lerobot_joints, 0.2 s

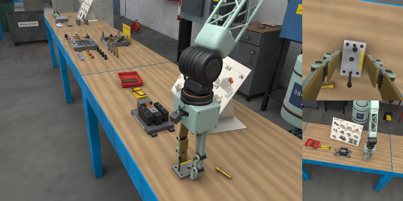R joints -10 57 81 0 42 10, 933 162 28, 0 0 -100, -1 -100 0, 67. Torso joints 165. Camera 1316 643 580, -40 -79 -47, -90 44 1
{"j1.pos": -10.1, "j2.pos": 57.2, "j3.pos": 81.1, "j4.pos": 0.2, "j5.pos": 41.5, "j6.pos": 10.3, "grip.pos": 38, "t1.pos": 165.2}

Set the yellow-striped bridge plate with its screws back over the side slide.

{"j1.pos": -10.1, "j2.pos": 57.2, "j3.pos": 81.1, "j4.pos": 0.2, "j5.pos": 41.5, "j6.pos": 10.3, "grip.pos": 36, "t1.pos": 165.2}
